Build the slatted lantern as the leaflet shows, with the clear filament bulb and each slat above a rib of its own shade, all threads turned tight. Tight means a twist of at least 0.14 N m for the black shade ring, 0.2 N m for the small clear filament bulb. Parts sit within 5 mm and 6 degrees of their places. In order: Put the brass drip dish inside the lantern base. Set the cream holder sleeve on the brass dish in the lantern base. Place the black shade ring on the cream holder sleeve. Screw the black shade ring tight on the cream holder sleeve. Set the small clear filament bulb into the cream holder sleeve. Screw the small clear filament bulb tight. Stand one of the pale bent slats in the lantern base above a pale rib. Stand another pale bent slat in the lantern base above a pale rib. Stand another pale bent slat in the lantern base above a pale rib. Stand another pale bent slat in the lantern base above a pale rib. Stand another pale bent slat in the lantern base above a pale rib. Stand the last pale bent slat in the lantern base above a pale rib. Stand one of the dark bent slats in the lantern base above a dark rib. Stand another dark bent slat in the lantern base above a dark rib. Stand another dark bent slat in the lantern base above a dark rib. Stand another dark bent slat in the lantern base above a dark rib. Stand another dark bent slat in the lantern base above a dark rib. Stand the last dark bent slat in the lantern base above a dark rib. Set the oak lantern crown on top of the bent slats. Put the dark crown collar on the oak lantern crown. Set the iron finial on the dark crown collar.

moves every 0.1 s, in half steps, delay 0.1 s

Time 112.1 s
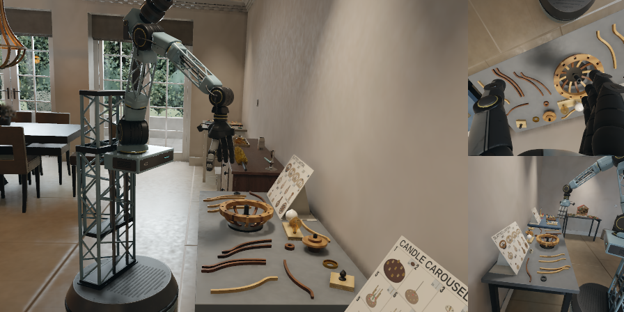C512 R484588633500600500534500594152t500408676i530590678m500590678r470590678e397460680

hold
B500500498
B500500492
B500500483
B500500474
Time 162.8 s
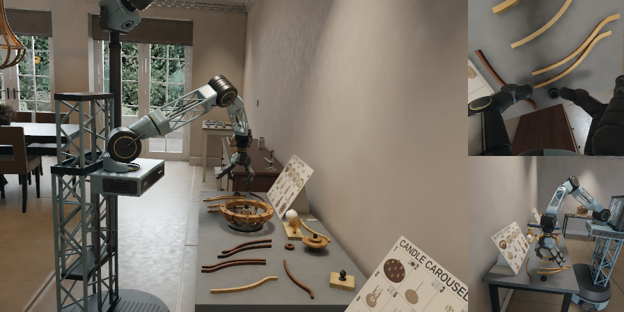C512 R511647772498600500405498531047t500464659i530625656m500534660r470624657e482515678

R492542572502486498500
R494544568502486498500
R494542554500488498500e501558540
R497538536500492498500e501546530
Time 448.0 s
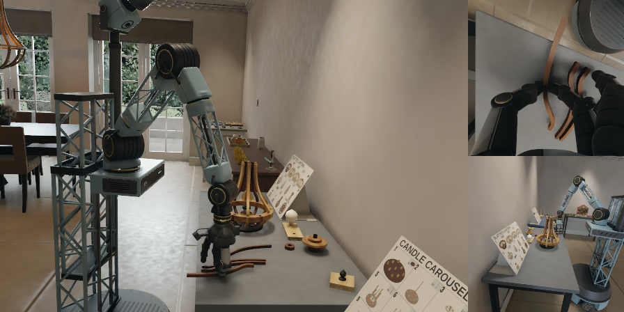C512 R494664541501600500461500592005t500484675i530594676m500512678r470595677e450490563

R500512500
R500504500498500500500
hold
hold
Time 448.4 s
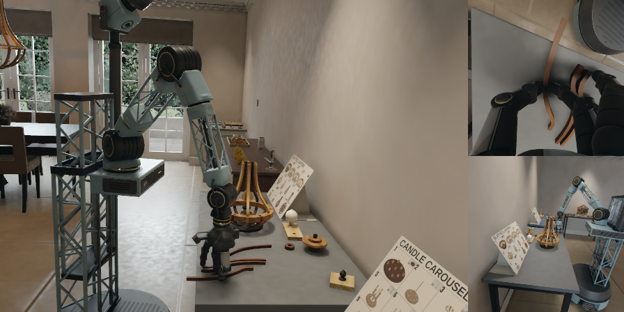C512 R494666541501600500461501592005t500484675i530594676m500512678r470595677e451492562

Rt500507497m500490496
Rt500502499m500497499
Rt500499500m500501500
R500498502
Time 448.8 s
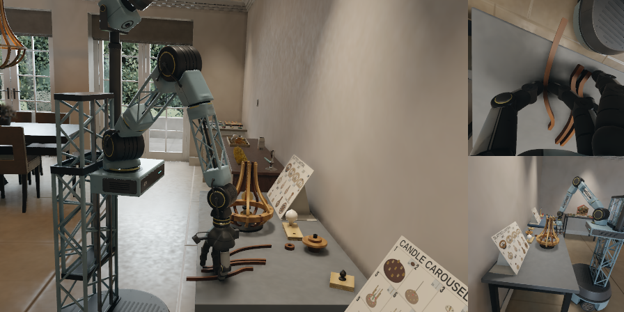C512 R494666541501600499461501592006t500484675i530594676m500513678r470595677e451492562

R500486502t500499500
R500476500t500499500m500501500
R498470498502512500500t500496500i500504498m500504500r500504498
R496472498502528500500t500494500i500513493m500507500r500515492e493480520
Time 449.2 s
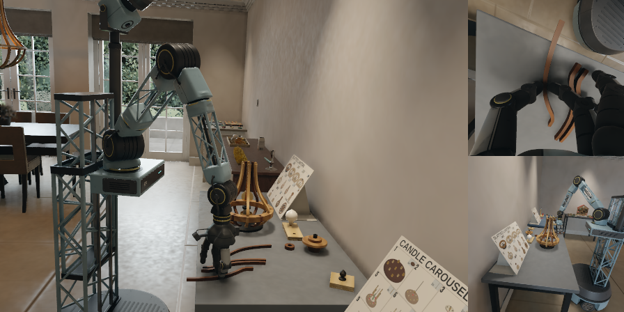C512 R494663541501600499462501592008t500482675i530594676m500514678r470595677e450490563

R490474498500546502500i500517491r500519489e499478530
R488474498500560502500i500521488m500504500r500518489e501478532
R484476494500570500500i500513491r500515489
R484478492500572500500i500512491m500501500r500511491
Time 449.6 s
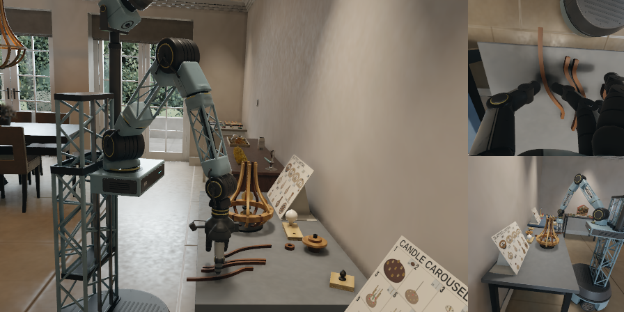C512 R492657541500600500497500600020t500477675i530615665m500521678r470615665e449485568

R482482497500572500500i500507494r500508494
R480484497500574502500i500506495
R482486495500574502500
R482486495500574500500r500501499
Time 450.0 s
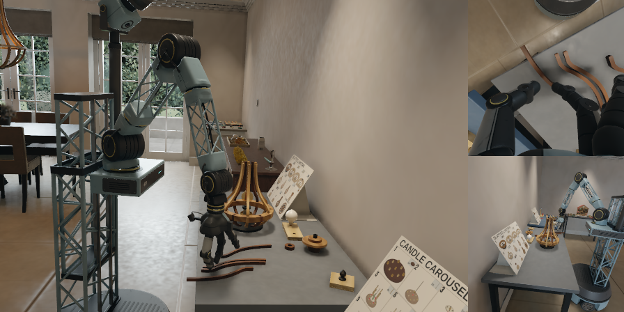C512 R488654540500600500550500587021t500477675i530624658m500521678r470624658e449482574

R480490495500572500500
R478492495502572500500
R480496495502574500500e515498526
R480496495500574502500e519500529
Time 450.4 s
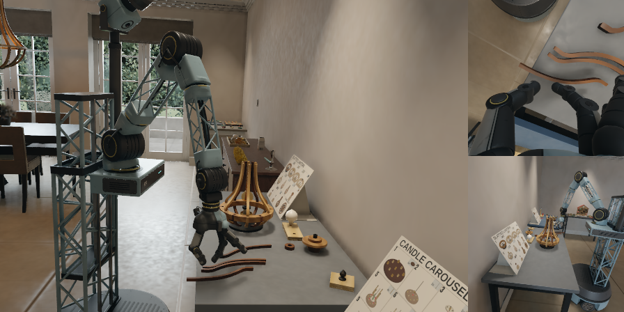C512 R484652539501600501587499549021t500477675i530624657m500521678r470624657e450480578

R480498497500572502500e517500525
R480500495500572500500
R478504495500572500500
R480506497500572502500
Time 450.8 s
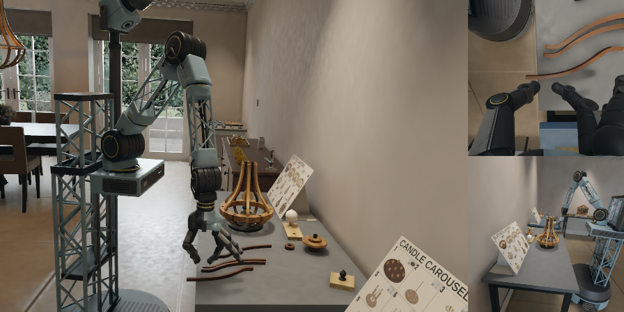C512 R480651538501600501600499496021t500477675i530624657m500521678r470624657e453480583

R480508497500572502500
R480510495500574500500
R480512495500574500500
R480514495500574502500
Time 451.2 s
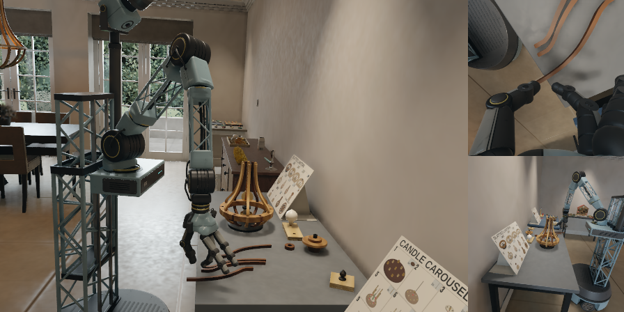C512 R476653537501600501584500445021t500477675i530624657m500521678r470624657e457481586

R482516497500572502500
R482520499500572500500
R482522499500572500500e530522507
R484524496500568500500
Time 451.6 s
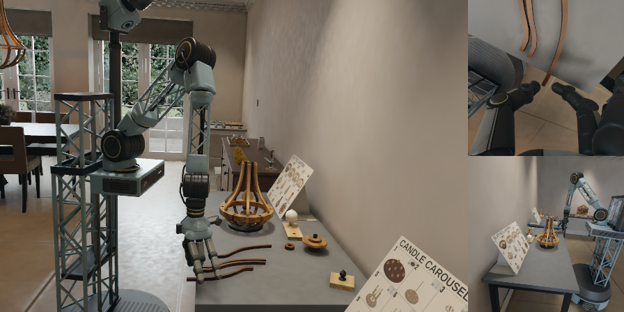C512 R472657536501600501543501410021t500477675i530624657m500521678r470624657e461485587

R490524498498554502500
R492526496498538500500
R496532500500520500500
R498536500
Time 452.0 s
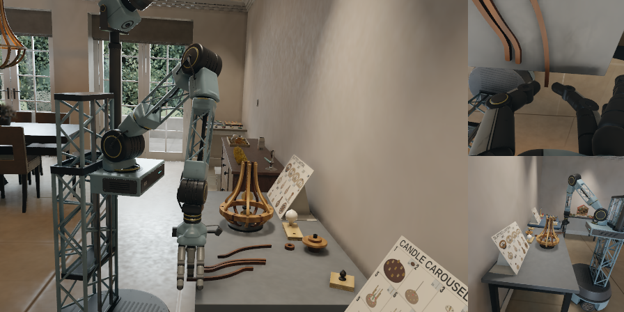C512 R470663535500600500509500400021t500477675i530624657m500521678r470624657e467490587

R502528500
R500518500
R500508502
R500504502
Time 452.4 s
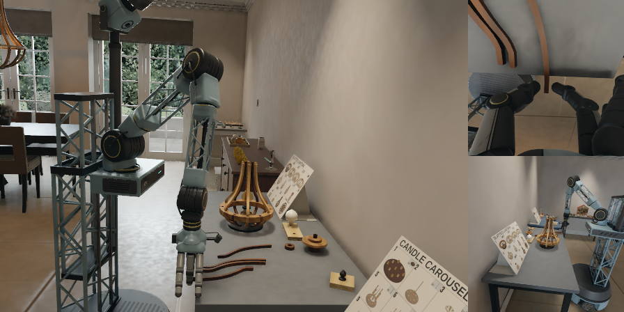C512 R470668535500600501508501400021t500477675i530624657m500521678r470624657e469494583

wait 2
Rt500501500m500499500
Rt500504500m500495500
hold
Rt500504500m500495500
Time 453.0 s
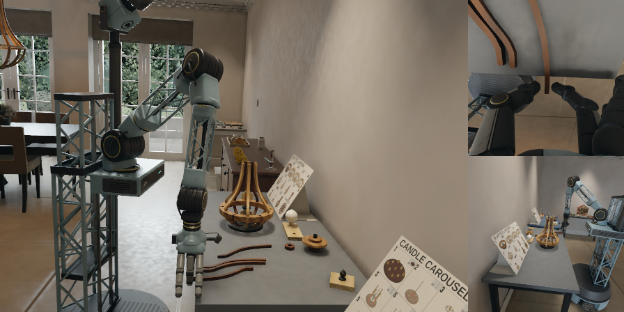C512 R470668535500600501508501400019t500478675i530624657m500520678r470624657e469494582

Rt500504500m500495500
Rt500504500m500495500
Rt500504500m500495500
Rt500504500m500495500
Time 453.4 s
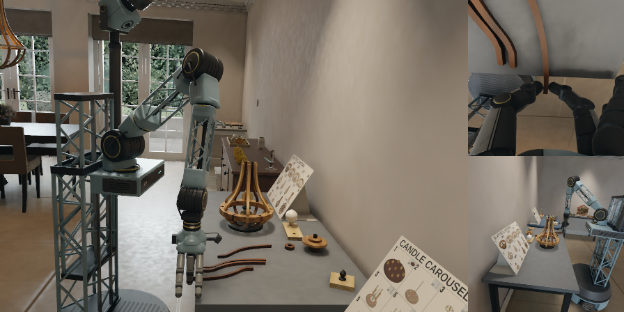C512 R470668535500600501508501400008t500482675i530624657m500514678r470624657e469494582

Rt500501500i500499501m500497499r500499501
Rt500501499i500495504m500496498r500495504
Ri500493506r500494505
R500490500i500493506m500497498r500493505
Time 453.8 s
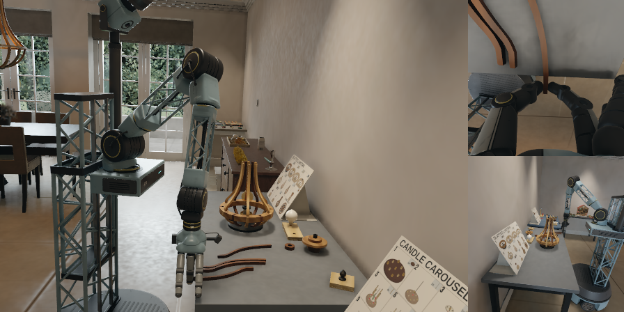C512 R470668535500600501508501400006t500483676i530623658m500512678r470623658e469494582

R500476500i500494505r500495504
R502460500i500495503r500495504
R506446500
R514426500
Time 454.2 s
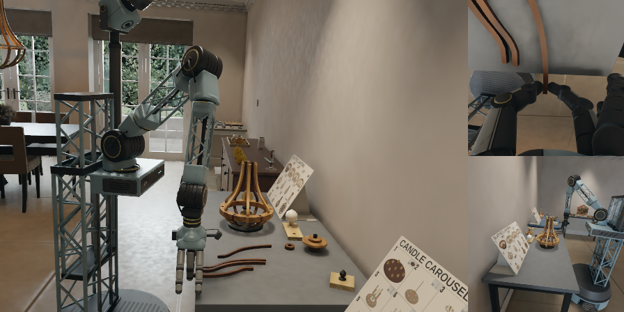C512 R470665535501600501508501400006t500483675i530616664m500512678r470616663e467491586

R524406501
R536398503
R546400503e485462585
R556406504
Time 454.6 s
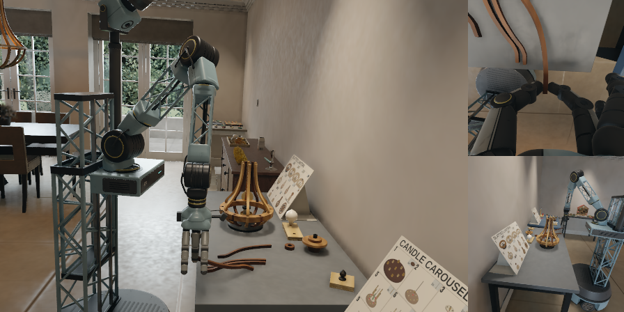C512 R475645536501600501508501400006t500483675i530613665m500512678r470614666e463481600

R568410506
R576418506
R584428505
R588438507500500500500
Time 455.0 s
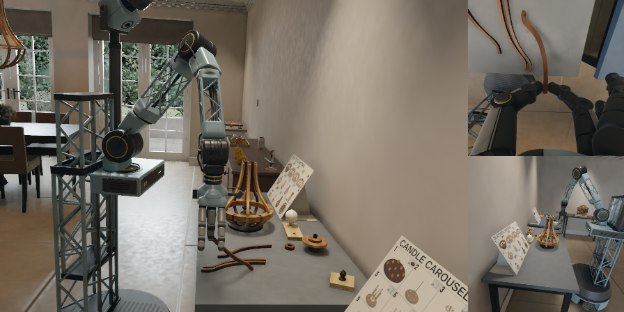C512 R488626537500600501508501400006t500483675i530613665m500512678r470614666e460476614

R586444511
R569442528500492500500
R548438551500482500500e475478545
R528436581500472500500
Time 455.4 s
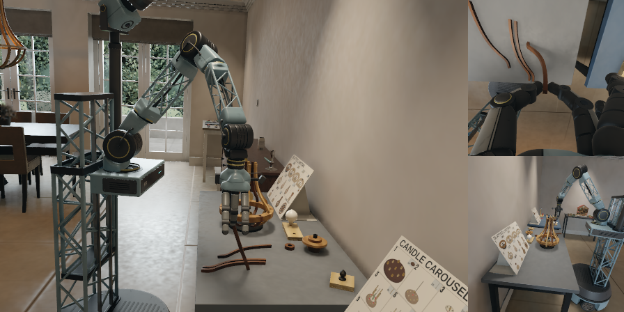C512 R504613540500600501510501400006t500483675i530613665m500512678r470614666e460475621

R515440606500464500500
R506446618500460500500
R498450622500460502500
R496454624500460502500
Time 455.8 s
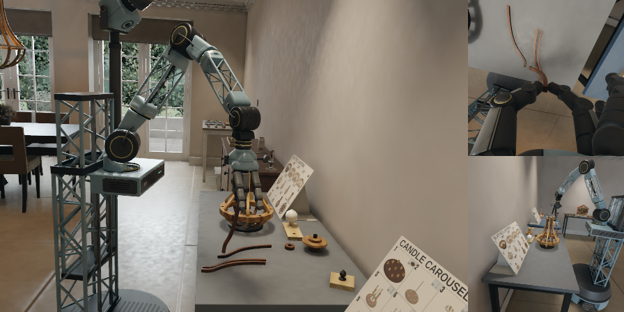C512 R508601560500600500533500406006t500483675i530613665m500512678r470614666e446466632

R494458624500458502500
R490460626502456502500
R488462626502456502500
R488464626500456502500
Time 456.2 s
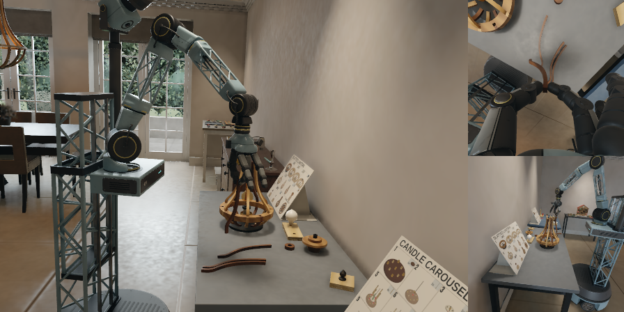C512 R507592583500600499557499418006t500483675i530613665m500512678r470614666e426457638

R486468628500456502500
R488470628500456502500
R488472628502456504500
R488474628502456502500
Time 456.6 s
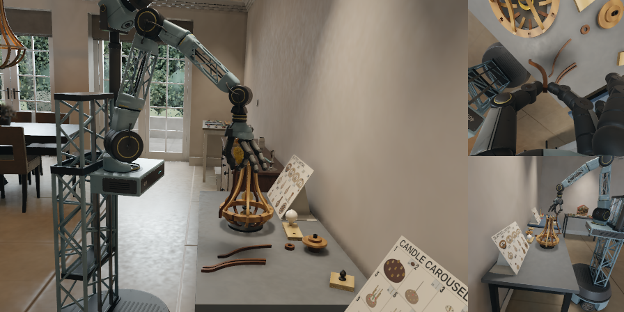C512 R504584613499600497582499443006t500483675i530613665m500512678r470614666e410452636

R488476628500458502500
R490480630500458502500t500502499i500499501m500498500r500499501
R494486630502460502500
R502498626502462502500e507506536
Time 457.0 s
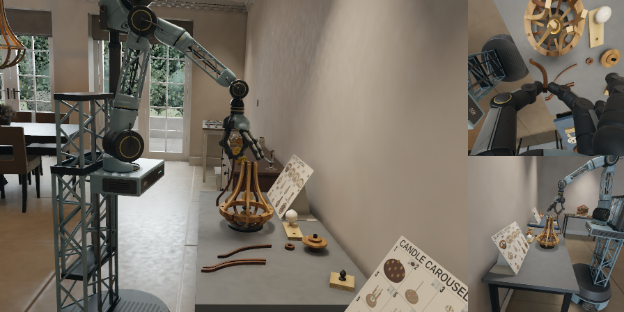C512 R501579641499600496596500472006t500483675i530613665m500512678r470614666e403451636

R507508614502466502500
R517520590500472500500
R520528555500482500500
R517524522502492500500
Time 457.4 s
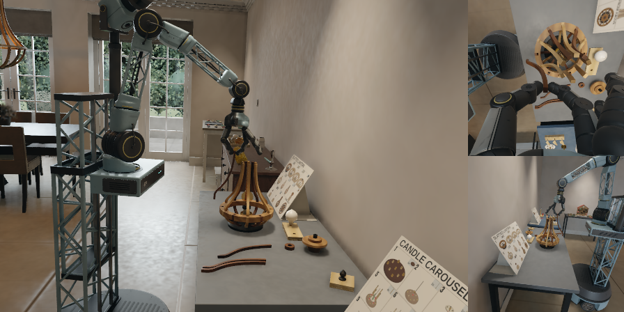C512 R502581664499600496600501496006t500483675i530613666m500513678r470613666e406452644

R510516506
R506508500502500500500
hold
R502502500
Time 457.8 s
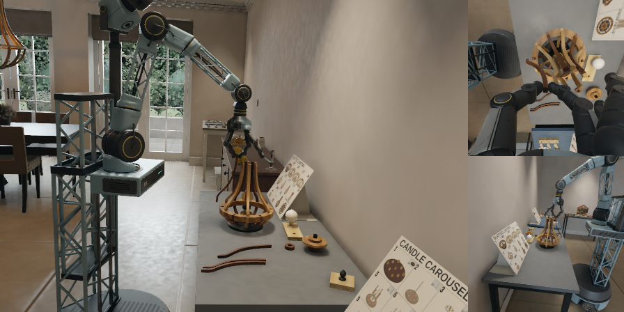C512 R505584667499600496600501500006t500483675i530613666m500513678r470613666e410454649

hold
R500500500
hold
R502500498t500503499i500501500m500495498r500501499
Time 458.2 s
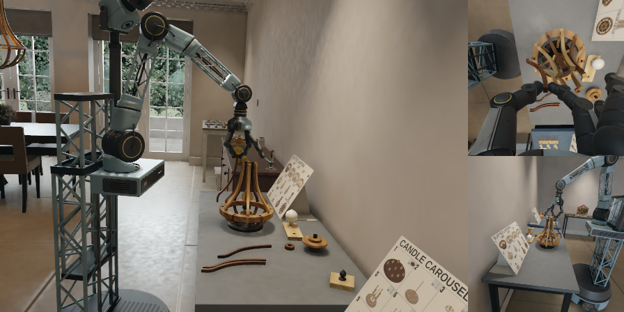C512 R505585667499600497600501500006t500483675i530613666m500513678r470613666e410454649

R506502500500500498500t500507498i500499501m500489496r500499501
R512506500t500511496i500494504m500483492r500495503
R518512499500500496500t500512496i500492505m500482492r500492505
R524514499502500496500i500492505r500492505
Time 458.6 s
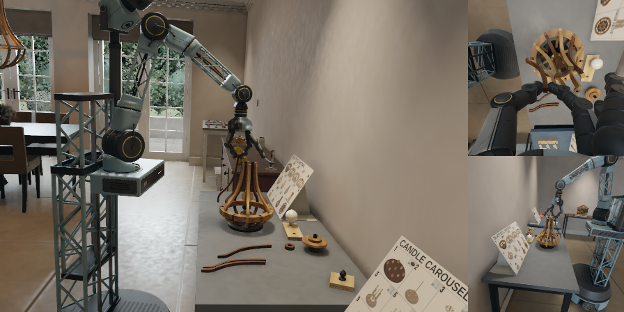C512 R506585667500600497600500500004t500484675i530611667m500511678r470612667e411454649

R520512501i500492505r500492505
R512506500500500498500i500492504r500492504
R506504500i500493503
hold
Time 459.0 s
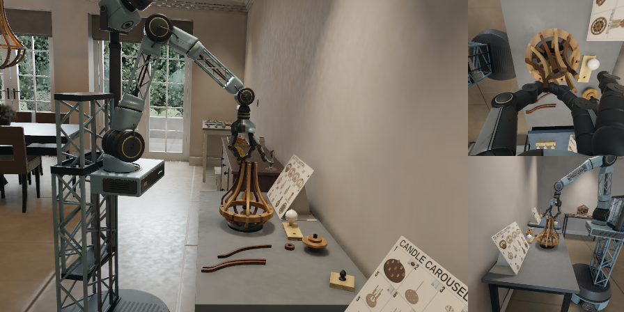C512 R510588667502600497600498500003t500485675i530601673m500511678r470602673e414455652

R502502498i500496502r500496502
hold
hold
hold
